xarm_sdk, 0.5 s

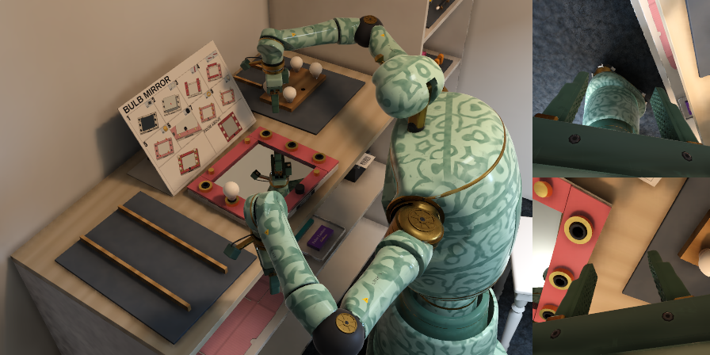R 573 -368 900, -1 2 -100, 28 -96 -2, 59. L 425 314 930, 1 0 -100, 49 -87 1, 72. Base. Camera 172 1141 2029, 21 -70 -68, -97 -24 -5
right.set_servo_cartesian([572.8, -367.6, 899.7, -179.1, 0.1, 16.2])
right.set_gripper_position(457)
left.set_servo_cartesian([424.8, 314.5, 929.5, 179.4, -0.5, 29.3])
left.set_gripper_position(557)
base.move(0.0, 0.0, 0.0)

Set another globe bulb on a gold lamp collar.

right.set_servo_cartesian([558.6, -485.5, 895.4, -179.5, -0.2, 46.5])
left.set_servo_cartesian([424.9, 314.5, 929.5, 179.4, -0.6, 29.3])
